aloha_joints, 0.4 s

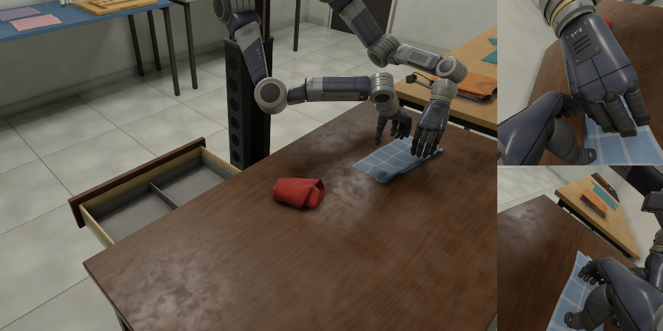R joints 5 49 -57 63 66 -69 -50, 496 81 182, 0 -1 -100, 1 100 -1, 67, tips 15 6 124, 21 88 125, 4 88 125, -12 88 122, -28 90 109. L joints 23 50 -47 56 66 -74 -62, 591 116 186, 1 0 -100, -31 95 0, 72, tips 15 -3 125, 21 -90 125, 4 -91 125, -13 -91 122, -28 -93 108. Torso joints 610. Base. Camera 1041 -901 835, -64 49 -59, 62 79 -1
[0.404, 0.870, -0.813, 0.973, 1.145, -1.297, -1.082, 0.75, 0.015, -0.003, 0.125, 0.021, -0.090, 0.125, 0.004, -0.091, 0.125, -0.013, -0.091, 0.122, -0.028, -0.093, 0.108, 0.082, 0.859, -0.992, 1.096, 1.156, -1.203, -0.874, 0.70, 0.015, 0.006, 0.124, 0.021, 0.088, 0.125, 0.004, 0.088, 0.125, -0.012, 0.088, 0.122, -0.028, 0.090, 0.109, 0.610, 0.000, 0.000, 0.000]

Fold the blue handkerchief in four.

[0.628, 0.645, -0.813, 1.324, 0.824, -1.202, -0.606, 0.76, 0.015, -0.002, 0.124, 0.021, -0.091, 0.125, 0.004, -0.091, 0.125, -0.013, -0.091, 0.122, -0.028, -0.093, 0.108, 0.081, 0.859, -0.991, 1.094, 1.156, -1.202, -0.876, 0.69, 0.015, 0.006, 0.124, 0.021, 0.087, 0.126, 0.004, 0.087, 0.126, -0.012, 0.088, 0.122, -0.028, 0.090, 0.109, 0.610, 0.000, 0.000, 0.000]
